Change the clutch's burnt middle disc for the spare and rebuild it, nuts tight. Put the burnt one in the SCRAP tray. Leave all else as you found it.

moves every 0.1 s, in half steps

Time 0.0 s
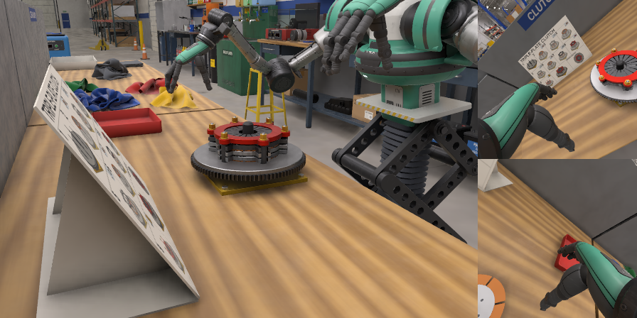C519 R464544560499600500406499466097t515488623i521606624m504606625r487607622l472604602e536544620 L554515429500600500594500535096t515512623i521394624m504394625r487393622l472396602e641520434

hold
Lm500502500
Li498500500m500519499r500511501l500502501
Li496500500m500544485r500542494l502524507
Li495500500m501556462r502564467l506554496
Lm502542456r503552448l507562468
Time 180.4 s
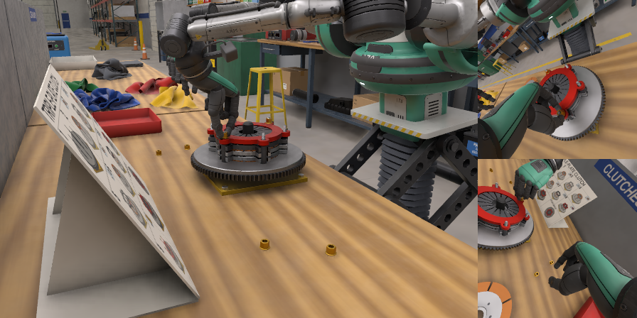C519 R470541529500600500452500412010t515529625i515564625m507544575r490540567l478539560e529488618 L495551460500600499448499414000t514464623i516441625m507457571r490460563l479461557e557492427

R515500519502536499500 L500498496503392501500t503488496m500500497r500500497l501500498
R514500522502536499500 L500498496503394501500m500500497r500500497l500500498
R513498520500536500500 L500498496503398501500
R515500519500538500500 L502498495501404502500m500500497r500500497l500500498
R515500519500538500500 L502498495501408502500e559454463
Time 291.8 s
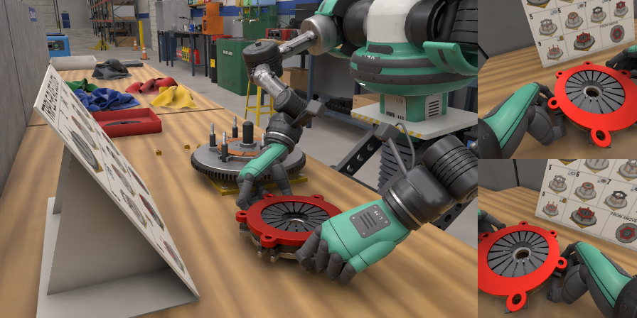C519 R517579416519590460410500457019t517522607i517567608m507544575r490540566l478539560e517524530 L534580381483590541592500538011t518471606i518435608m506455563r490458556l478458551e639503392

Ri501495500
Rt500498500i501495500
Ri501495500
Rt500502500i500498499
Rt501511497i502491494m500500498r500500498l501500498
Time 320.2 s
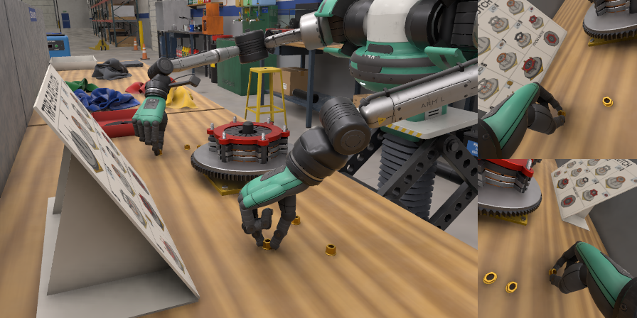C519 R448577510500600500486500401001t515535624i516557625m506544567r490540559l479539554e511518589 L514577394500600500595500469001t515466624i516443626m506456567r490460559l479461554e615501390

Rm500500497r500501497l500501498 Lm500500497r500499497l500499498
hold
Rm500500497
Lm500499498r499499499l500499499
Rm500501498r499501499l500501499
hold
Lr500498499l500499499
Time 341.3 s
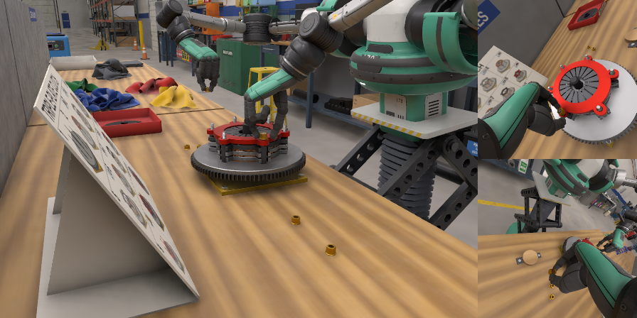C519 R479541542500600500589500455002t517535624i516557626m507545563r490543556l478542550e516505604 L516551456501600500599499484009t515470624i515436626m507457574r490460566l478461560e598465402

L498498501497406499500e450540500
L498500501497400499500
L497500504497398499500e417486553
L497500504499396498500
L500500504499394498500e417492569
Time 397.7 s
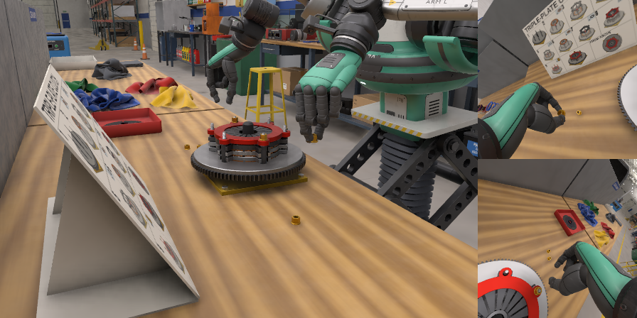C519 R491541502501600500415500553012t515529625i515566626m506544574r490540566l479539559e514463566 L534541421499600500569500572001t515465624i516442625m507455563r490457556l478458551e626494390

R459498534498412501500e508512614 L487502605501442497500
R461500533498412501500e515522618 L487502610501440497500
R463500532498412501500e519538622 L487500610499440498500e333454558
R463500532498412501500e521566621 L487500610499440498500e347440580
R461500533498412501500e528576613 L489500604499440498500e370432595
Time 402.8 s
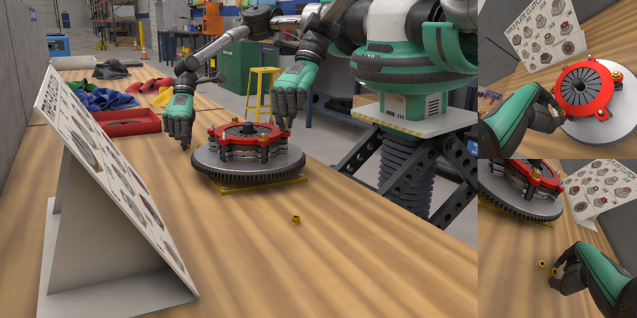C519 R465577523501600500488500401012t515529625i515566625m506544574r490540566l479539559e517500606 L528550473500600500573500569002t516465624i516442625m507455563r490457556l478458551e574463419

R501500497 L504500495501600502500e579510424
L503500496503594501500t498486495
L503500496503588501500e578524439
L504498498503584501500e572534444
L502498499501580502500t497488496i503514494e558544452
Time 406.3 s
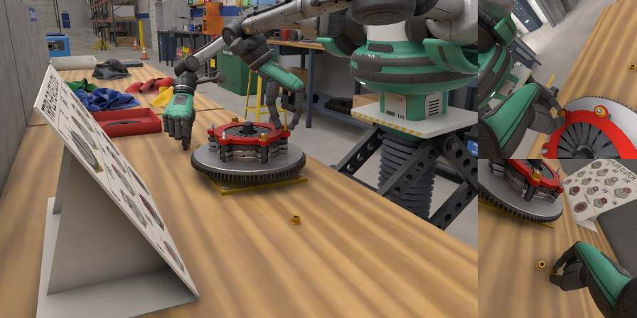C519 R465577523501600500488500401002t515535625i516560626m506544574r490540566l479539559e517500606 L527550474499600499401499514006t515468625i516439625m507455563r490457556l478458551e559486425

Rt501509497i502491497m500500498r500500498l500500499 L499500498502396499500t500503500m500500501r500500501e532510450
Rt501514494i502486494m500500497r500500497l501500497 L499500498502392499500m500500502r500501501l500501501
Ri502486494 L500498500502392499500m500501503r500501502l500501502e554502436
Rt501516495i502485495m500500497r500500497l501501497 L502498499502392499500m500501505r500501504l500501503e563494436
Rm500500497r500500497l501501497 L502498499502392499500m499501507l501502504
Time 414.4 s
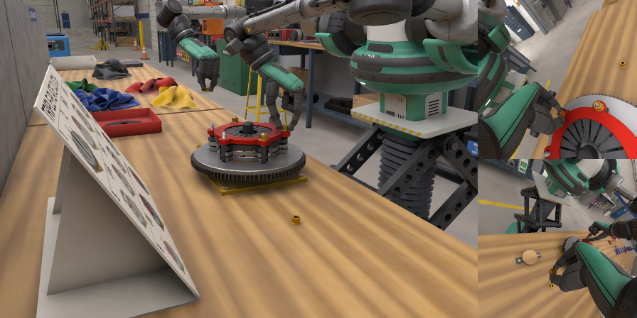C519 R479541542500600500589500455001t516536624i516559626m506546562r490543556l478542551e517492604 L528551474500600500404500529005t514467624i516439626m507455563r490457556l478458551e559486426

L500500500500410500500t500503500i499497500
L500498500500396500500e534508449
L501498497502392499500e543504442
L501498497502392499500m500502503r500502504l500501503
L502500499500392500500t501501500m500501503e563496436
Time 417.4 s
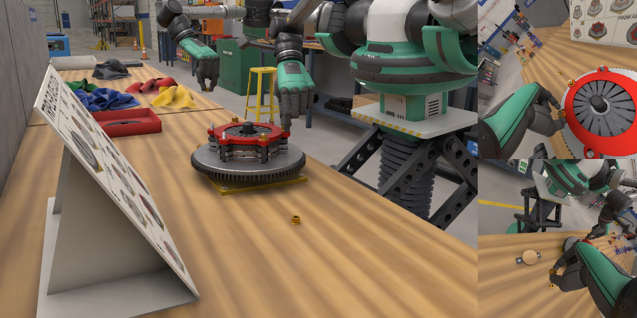C519 R479541542500600500589500455002t516536624i516558626m506546562r490543556l478542551e517491604 L528551474499600500483500598009t515470624i515436625m506457574r490460566l479461560e562467433

L501500502501466497500e491506509
hold
hold
L503500501500500500500
L500500500
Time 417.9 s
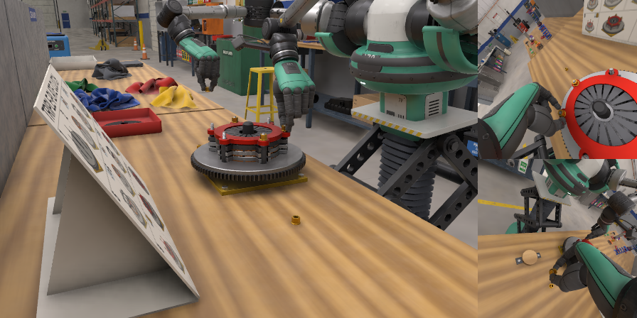C519 R479541542500600500589500455002t516536624i516558626m506546562r490543556l478542551e517491604 L528551474500600500476500597009t515470624i515436625m506457574r490460566l479461560e561467434

Lt501497500i500502500
Lt500496500i500503500
L500498500500502500500i500503500
L500498500500504500500t500496500i500504500
L503500501500508500500t500496500i500504500
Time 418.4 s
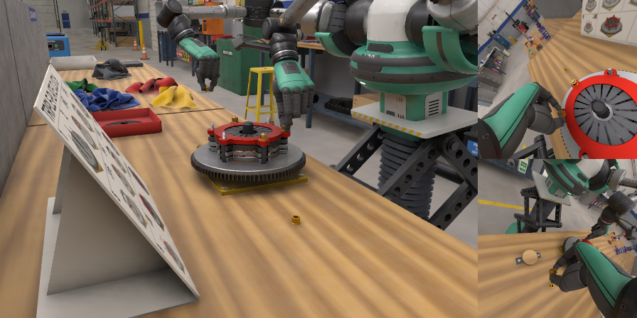C519 R479541542500600500589500455002t516536624i516558626m506546562r490543556l478542551e517491604 L528551474500600500478500597003t515466624i516440625m506457574r490460566l479461560e561467434

L503500501500516500500t500501500i500504500
L502500499500534500500t500497499i500502499
L501500497500568500500t501492497i501507497m500500498r500500498l500499498e521482479
L501500497500596500500t501486495i502512495m500500497r500500497l501500497
L503498496501606502500t501486496i502512496l501499497e546476452
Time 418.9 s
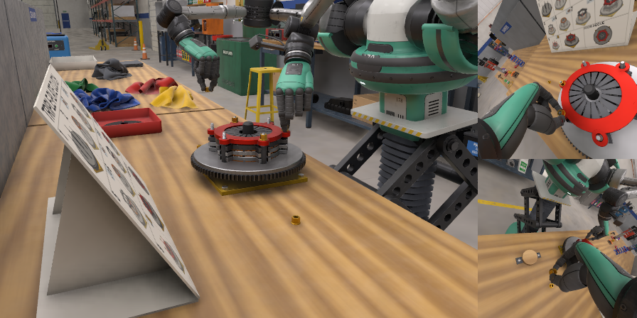C519 R479541542500600500589500455002t516536624i516558626m506546562r490543556l478542551e517491604 L528551473500600500533500594001t515465624i516442625m506456572r490460564l479461557e565464430

L503498496503606501500m500500497r500500497l501499497
L503498496502606499500m500500497r500500497e566490429
L503498496501604502500m500500497l500500498
L503498496501600502500m500500497r500500497l500500498e578512422
L503498496501594502500e581514428
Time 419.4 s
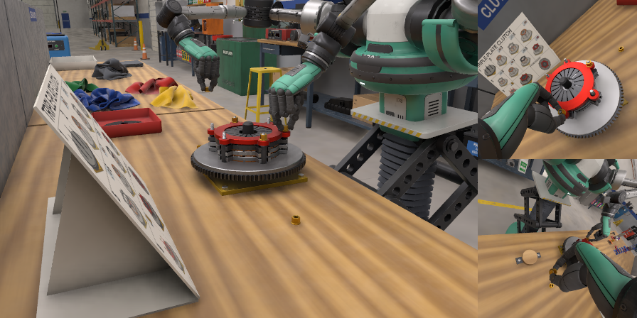C519 R479541542500600500589500454002t516536624i516558626m506546562r490543556l478542551e517491604 L528551473500600500596500528000t517464624i516441625m506456568r490460560l479460554e582463412

L503498496503588501500t498488496i502513495m500500497r500499497l500499498
L504498498503584501500e569544439
L502498499504578503500t498490496m500500497l500499498e559558445
L502498499504574503500m500500497r500499499e546554459
L502498499503572501500e532544471
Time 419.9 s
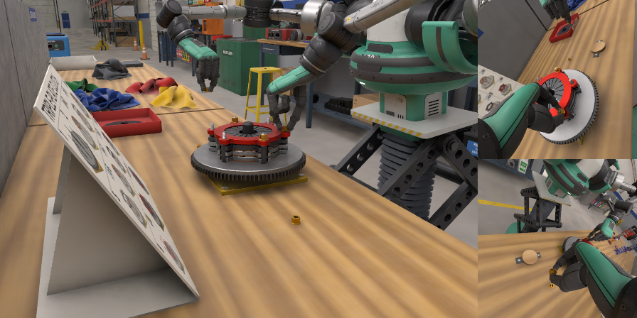C519 R479541542500600500589500455002t516536624i516558626m506546562r490543556l478542551e517491604 L528551472500600499590500456000t516462623i515439625m506456564r490459557l478459551e598474398

L500496500501570502500
L498496501501570502500t499492497m500499499r499499499l500499499e502540487
L499498498503572501500
L499498498502578499500
L500498500500582500500
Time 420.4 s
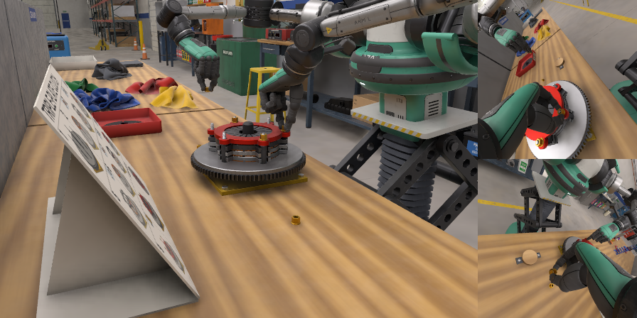C519 R479541542500600500589500455002t516536624i516558626m506546562r490543556l478542551e517491604 L527551472500600499542499409000t515463623i515440625m506455563r490458556l478458551e598484395

L499498503500590500500
L499498503502596499500e432530526
L499498503502600499500
L499498503500604500500e419512547
L500500504500606500500
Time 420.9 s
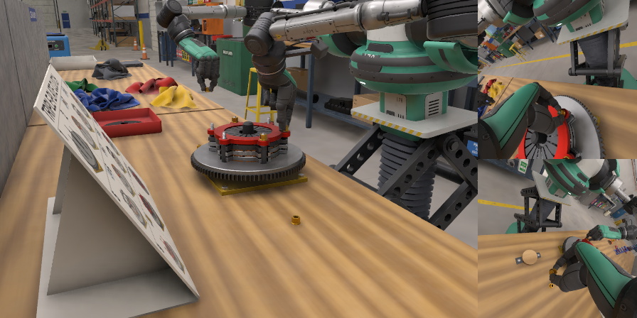C519 R479541542500600500589500455002t516536624i516558626m506546562r490543556l478542551e517491604 L527551473500600500454500411001t514464623i516441625m506455563r490458556l478458551e580492402

L500500504500606500500e422506561
L502498504498608501500t501489496r500499500
L502500504498610501500e434486571
L501500502498610501500
L503498501498608501500e456482561
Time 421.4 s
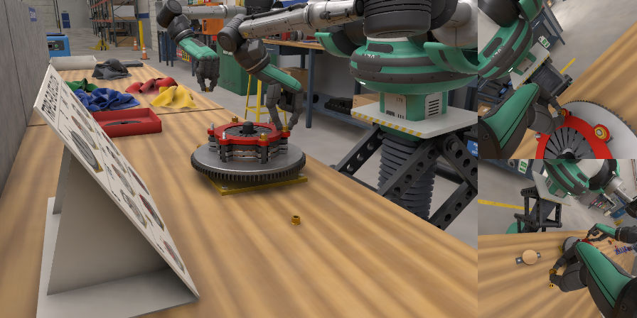C519 R479541542500600500589500455002t516536624i516558626m506546562r490543556l478542551e517491604 L527551474500600501400500490001t515464623i516442625m506455563r490457556l478458551e563491418

L502498499498608501500e470464553
L504500498498596501500e480460543
L502498499496556502500
L502498499498520501500
hold
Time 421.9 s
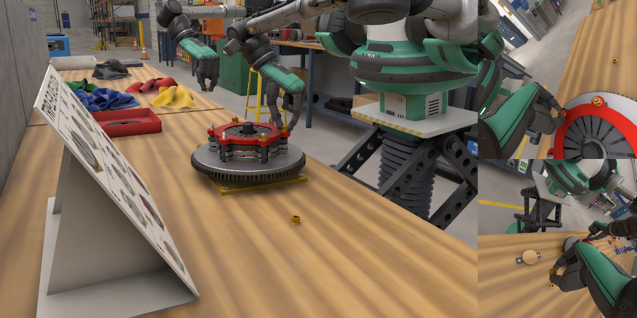C519 R479541542500600500589500455002t516536624i516558626m506546562r490543556l478542551e517491604 L528551474500600500410500544001t515465624i516442625m506455563r490457556l478458551e558486427

hold
L500498500498498501500t501492498i502508498
L500498500498496501500t500498500i500502500
L499498498500486500500t500501500i500499500
L499500498500472500500t500502500
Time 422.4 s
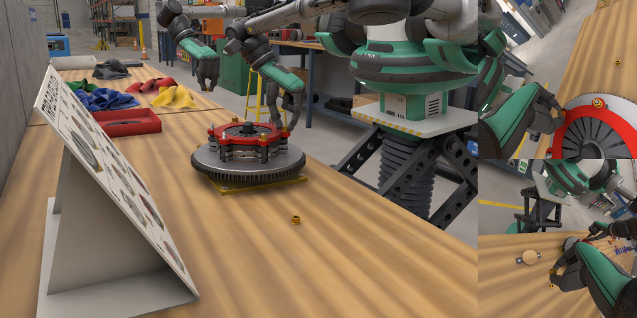C519 R479541542500600500589500455002t516536624i516558626m506546562r490543556l478542551e517491604 L528551474500600500407500537004t514466624i516440625m506455563r490457556l478458551e558486427

L499500498500440500500t501502499i500499499
L500500500500410500500t501502500e523508462
L499498498500394500500i499499500
L499498498500392500500e545502441
L500498500501392502500
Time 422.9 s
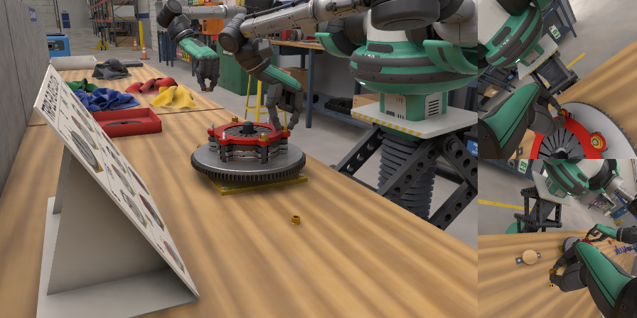C519 R479541542500600500589500455002t516536624i516558626m506546562r490543556l478542551e517491604 L527551473500600499411500455007t515468624i515438625m506455563r490457556l478458551e565488417

L502498499501392502500m500500502r500501501l500501501e564494435
L502498499503392501500t500501500i500499500r500500503l501503503
L503498496503392501500m500501507r500501504l500501504e579488440
L503500496503394501500i500499500m500501504r500501503l500501503
L501498497503396501500t500501500m500503505r500503504l500499504e580476458
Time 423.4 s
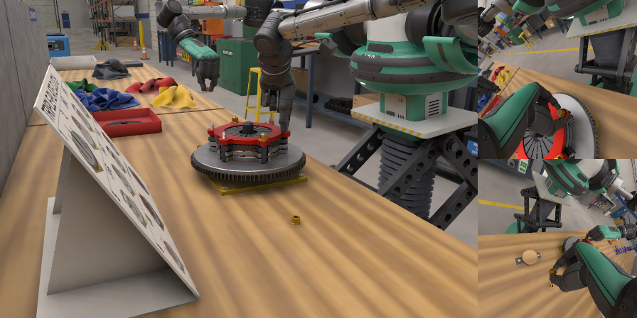C519 R479541542500600500589500455002t516536624i516558626m506546562r490543556l478542551e517491604 L528551473501600499488499401008t515469624i515437625m506456568r490459560l478460554e584486401

L502498499503398501500m500501504r500502504l501501504
L504496498501402502500m500501504l501501504e566452484
L504498500501412502500r500500502
L503498501501424502500m500499502r500500502
L501496502502432499500
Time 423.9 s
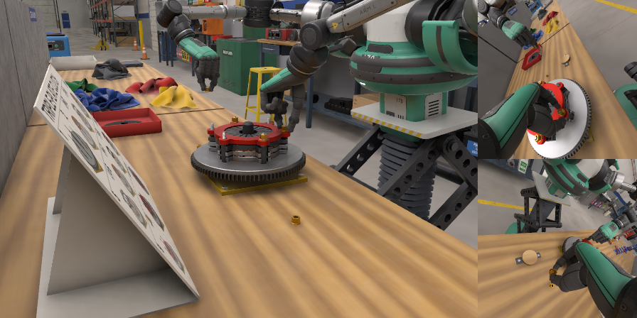C519 R479541542500600500589500455002t516536624i516558626m506546562r490543556l478542551e517491604 L528551472500600500564500423008t515470624i515436625m507458573r490460565l479461559e598473398

L503498501501440497500r500499501
L504500500501444497500m500499501e502462520
L505502502499442498500e497510495
L503502501499428498500e486548478
L499500498497414499500i500501500e463546491
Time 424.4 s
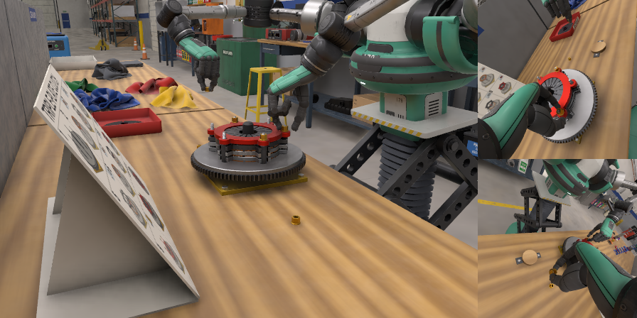C519 R479541542500600500589500455002t516536624i516558626m506546562r490543556l478542551e517491604 L528551472501600500596499472009t515470624i515435625m507456574r490460566l479461559e597468401

L499500498497404499500
L498500501498400501500
L497500504498398501500e410482564
L499500503497396499500
L499500503496394497500e412492581
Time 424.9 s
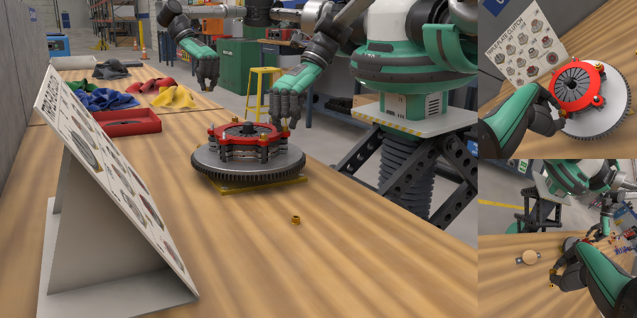C519 R479541542500600500589500455002t516536624i516558626m506546562r490543556l478542551e517491604 L528551473499600501580500560009t515470624i515436625m507456574r490460566l479461559e578469412

L499502503498392496500l500500501e425492583
L499500503498392496500e437496580
L500498504499392498500
L502500504499390498500e458520548
L504500503498398496500e471506546
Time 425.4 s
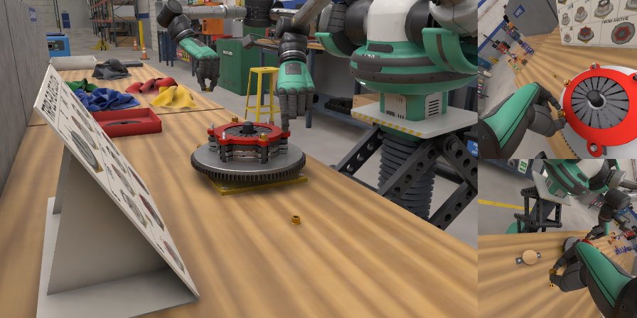C519 R479541542500600500589500455002t516536624i516558626m506546562r490543556l478542551e517491604 L528551474499600500494500600008t515470624i515437625m507456574r490459566l478461560e563470429

L503500501498436496500e486492533
L501498502499476498500
L503500501502496499500
hold
hold
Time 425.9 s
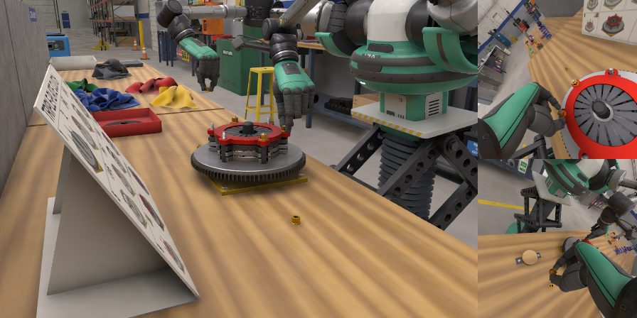C519 R479541542500600500589500455002t516536624i516558626m506546562r490543556l478542551e517491604 L528551474500600500476500597008t515470624i515437625m507456574r490459566l478461560e561469433

Lt500499501i500503500
L501498502500502500500t500497501i500505500
L501498502500504500500t500496500
L500498500500506500500t500494500i500505500
L502500499500514500500t500495500i500501500
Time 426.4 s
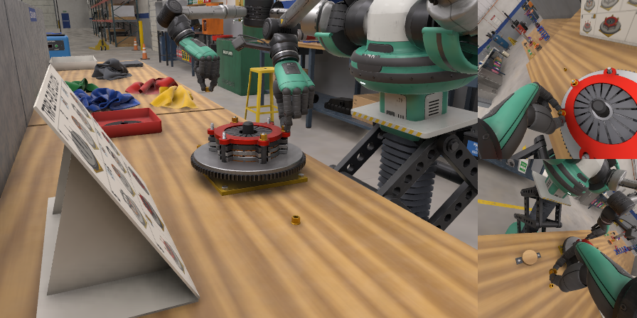C519 R479541542500600500589500455002t516536624i516558626m506546562r490543556l478542551e517491604 L528551474500600500479500598003t515466625i515440626m507456574r490459566l478461560e561469433

L502500499500528500500t500499500i500502500
L502500499500560500500t501494498i501507498l501500499
L501500497500592500500t501489496i502513496m500500497r500500497l501500497e531476469
L503500496501606502500t501486495i503516494
L503498496501608502500i503514494m500500497r500500497e553480443
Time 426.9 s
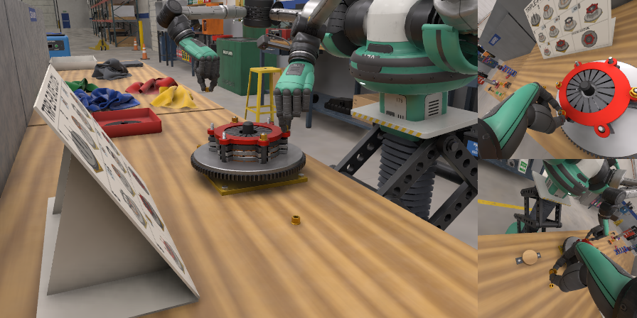C519 R479541542500600500589500455002t516536624i516558626m506546562r490543556l478542551e517491604 L528551473500600500548500588001t516465624i516442626m507456571r490460563l479461557e567465426

L503498496500606500500t501485495i503515495m500500497r500500497l501500497
L503498496502604499500m500500497e573498425
L503498496503600501500t500485495m500500497r500500497
L504500498503596501500i501516494m500500497r500499497l500500498e583516427
L504500498503590501500
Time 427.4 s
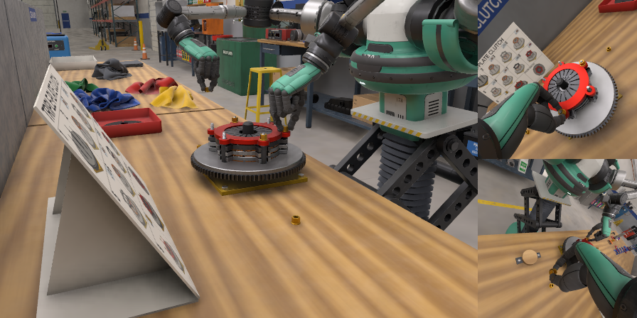C519 R479541542500600500589500454002t516536624i516558626m506546562r490543556l478542551e517491604 L527551472500600500599500515000t517464624i516441626m507456567r490459559l479461554e586465408

L503498501503584501500m500500497r500499497l500500498
L503498501503580501500t498487496i503517494m500500497l500499498e558542452
L502498499503576501500e546552459
L504498498503572501500t499488496m500499498r499499499
L502498499503568501500e519538480
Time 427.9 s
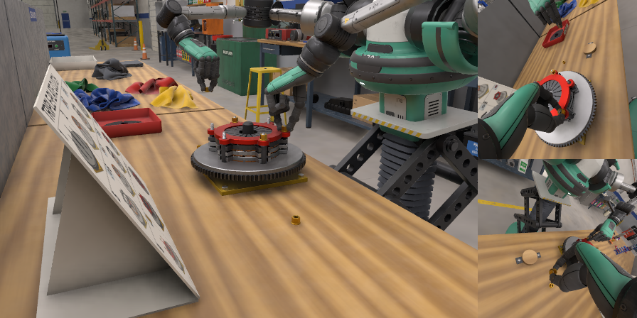C519 R479541542500600500589500455002t516536624i516558626m506546562r490543556l478542551e517491604 L527551472500600499585499447000t516463624i515440627m507455563r490458557l479460552e599474398

L500498500503568501500r500499499l500499499
L500498500503572501500
L500498500503576501500
L501498502502574499500
L501498502502548499500
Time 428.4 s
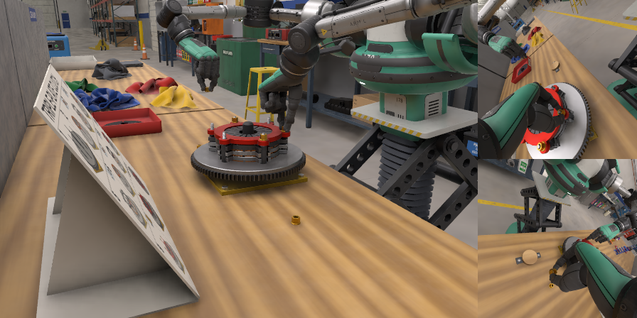C519 R479541542500600500589500455002t516536624i516558626m506546562r490543556l478542551e517491604 L527551473500600500534500406001t515463624i515441626m507455563r490458556l478459551e596485395

hold
hold
hold
L503498501500508500500t501487495i503519492r499499500
L501498502500518500500
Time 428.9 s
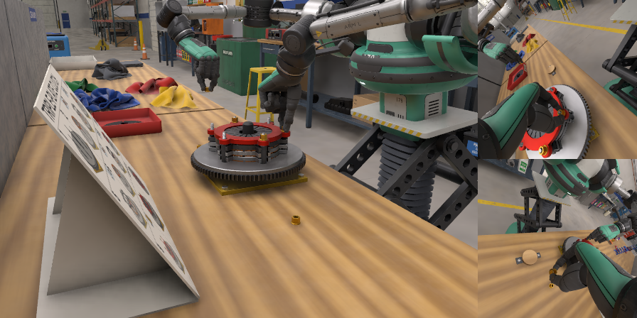C519 R479541542500600500589500455002t516536624i516558626m506546562r490543556l478542551e517491604 L527551473499600500527500404001t514464624i516441626m507455563r490457556l478459551e595487395

L500498500499528498500
L500498500499538498500e472506511
L502498499500546500500
L500498500500550500500
L500498500500550500500
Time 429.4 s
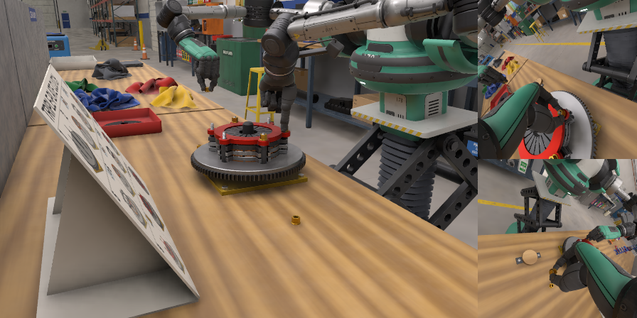C519 R479541542500600500589500455002t516536624i516558626m506546562r490543556l478542551e517491604 L527551473500600500489500401001t514464624i516442626m507455563r490457556l478459551e587490398

Rt502514496i502484494 L501498502500550500500t502485495i503518493e460506522
L501498502500552500500
L501498502500552500500
L501498502500552500500e457500530
L501498502497552499500
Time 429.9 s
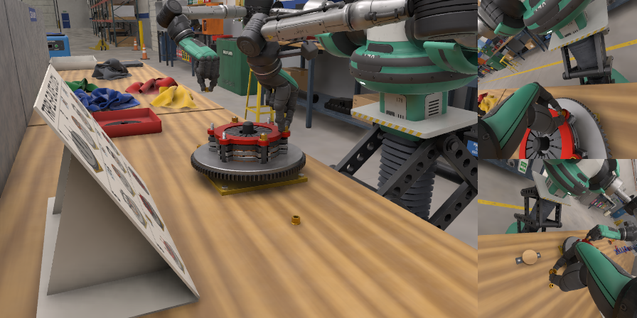C519 R479541542500600500589500455002t516535625i516558625m506545562r490543556l478542551e517491604 L527551474500600500444500417001t514465624i516442626m507455563r490457556l478459551e577492404

L501498502497552499500
L501498502500550500500
L501498502500550500500
L503498501498552501500e466494534
L501498502498552501500
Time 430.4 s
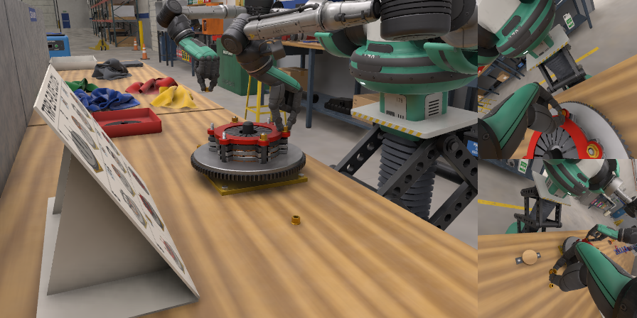C519 R479541542500600500589500455002t516535625i516558625m506545562r490543556l478542551e517491604 L527551474500600500412500452001t515465624i516442626m507455563r490457556l478459551e568492413

L501498502500552500500
L502498499500552500500
L502500499498552501500e479496528
L502500499498552501500
L502498499500550500500e482490526
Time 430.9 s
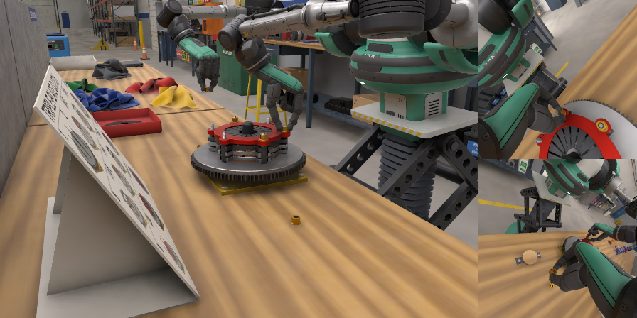C519 R479541542500600500589500455002t516535625i516558625m506545562r490543556l478542551e517491604 L528551474500600500400500498002t517465624i516442626m507455563r490457556l478459551e561492420

L500498500500538500500
L500498500498524501500e493482516
L501498497498518501500t498484494
L500500500500494500500e503508494
L500500500
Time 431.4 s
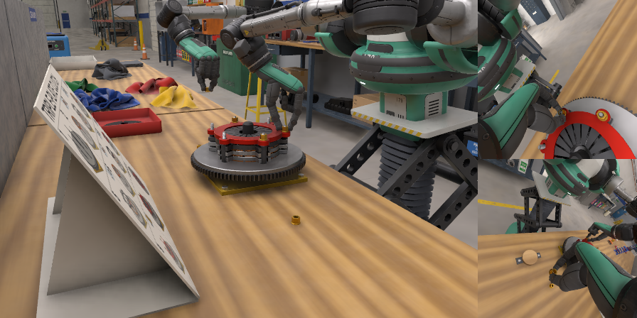C519 R479541542500600500589500455002t516535625i516558625m506545562r490543556l478542551e517491604 L528551474500600500400500510001t517465624i516442626m507455563r490457556l478459551e560490423

Lt497484495
hold
hold
R503500473500486500500t501515495 Lt499491497i502510497
R507500442500470500500 Lt500499500i500501500
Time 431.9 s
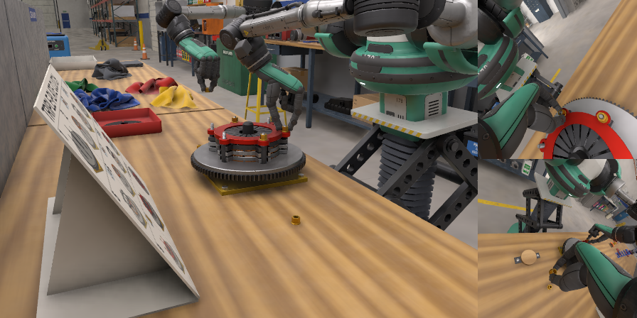C519 R480541538500600500592500461002t516535625i516558625m506545562r490543556l478542551e515491603 L528551474500600500400500509002t516465625i516442626m507455563r490457556l478459551e560491422

R510500415500456500500 Lt500501500i500499500
R514502401500448500500e459492401 Lt500501500i500499500
R515502396500444500500e463492388 Lt500502499i500498499
R514500394498444501500e473490380 L500496500t500503499i500498499
R514500394498444501500 L502478499t499506499i499494499m500500502r500501502l500501502e504478500
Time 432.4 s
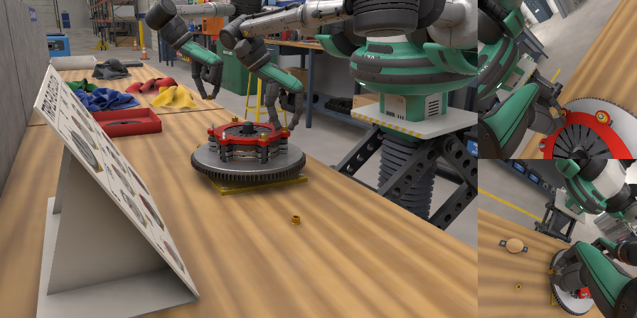C519 R483541512501600500600499508002t516535625i516558625m506545562r490543556l478542551e506490576 L527550474500600500400500509007t516468624i516439625m507455563r490457556l478459551e560491422

R514500394499442503500 L502460495500494500500t499505500i499495500m500500504r500500504l501502505e507460501
R515502398501444502500 L501456477500472500500t499503500m500501505r500501504l500501504e522466478
R513502404500450500500e521494372 L498460455502444499500m499501508r500502506l501502503e541476454
R512502414498456501500e532476380 L499476436502424499500i500501500l501501504
R510502423499460503500e544472389 L502490428500412500500i500501500m500500505r500500503
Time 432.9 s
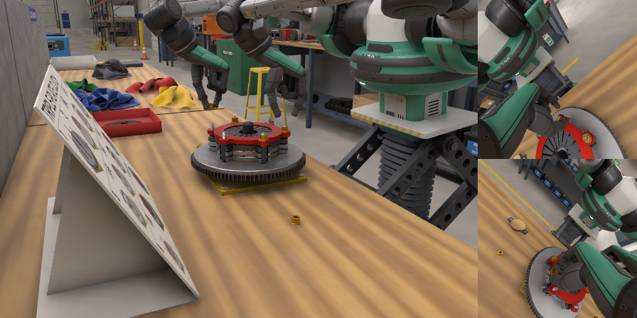C519 R486542487501600500585499552002t516535625i516558625m506545562r490543556l478542551e509488542 L527542464500600500406500466012t515472624i515434625m506456572r490460563l479462557e568484414

R508508441499468503500e544486405 L502498426500406500500m500500502r500500502l500499503e578518422
R507516455499476503500e540498428 L502498426500406500500m500500502r500500502l500500501e586520428
R503520473498484501500e525506454 L500498425502408499500l500500501e592516440
R500522488e510514481 L501498427502408499500e597512449
R499514498 L501498427500406500500e597508456
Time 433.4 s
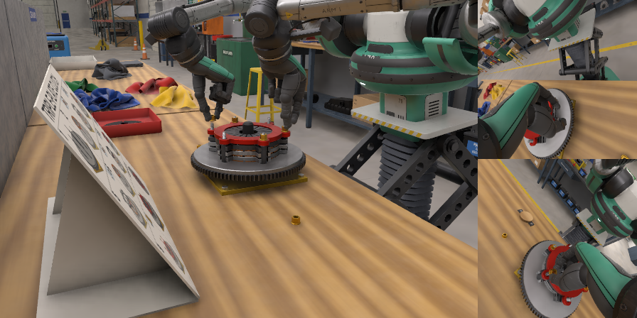C519 R487546478501600500576499565002t516535625i516558625m506545562r490543556l478542551e518488525 L528541444500600500465500406012t515472624i515434625m506457574r490459565l478461559e591487397

R499504503499500503500t500515495 L501498427500406500500e601506465
R501500502 L501500427500408500500
L501498424500408500500
L502500426500408500500
L501502427500410500500
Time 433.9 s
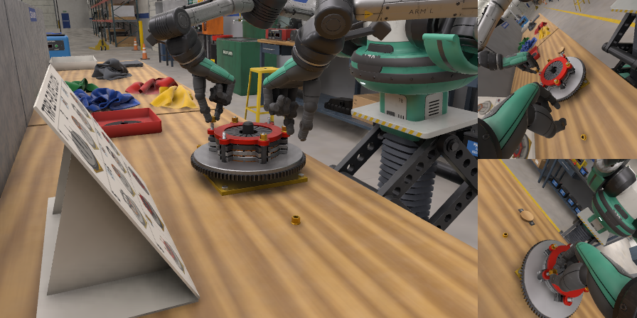C519 R487547478499600500576500565002t515535625i516558625m506545562r490543556l478542551e517488525 L528541423500600500549500413012t515472624i515434625m506457574r490459566l478461559e617491390

L501522436500418500500
L501544447500432500500
L501564470500460500500
L501572490e506510499
L500570500498498501500e495504498
